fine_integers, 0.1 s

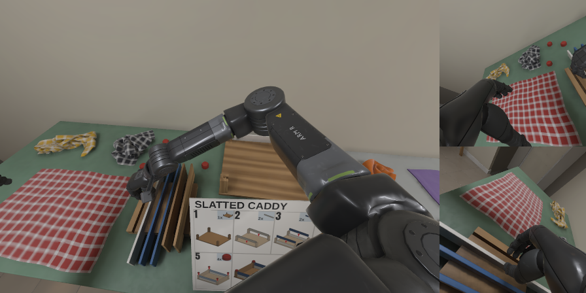R 432 85 92, 0 0 -100, 47 88 0, 15, tips 15 31 124, 21 62 125, 4 62 126, -13 63 122, -27 65 109. L 401 339 313, 0 0 -100, -98 17 0, 96, tips 15 12 123, 21 -106 124, 4 -106 125, -13 -107 122, -28 -104 102. Base. Head -25 45. Camera 65 -32 628, 64 -30 -71, -42 -91 0
43181,8461,9180,7578,30471,-2,1526,1498,3143,12418,2097,6152,12545,420,6185,12565,-1263,6268,12190,-2737,6467,10923,40065,33897,31349,-20156,24041,-41,9600,1506,1198,12309,2108,-10567,12423,400,-10622,12529,-1253,-10688,12155,-2815,-10439,10221,0,0,0,-4377,7840

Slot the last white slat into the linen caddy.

43222,8418,8866,7582,30471,-4,1573,1498,3060,12474,2095,6157,12544,422,6191,12562,-1263,6293,12186,-2729,6473,10921,40066,33907,31318,-20149,24034,-15,9600,1506,1197,12309,2108,-10567,12423,400,-10622,12529,-1253,-10688,12155,-2814,-10439,10221,5,-1,0,-4378,7846
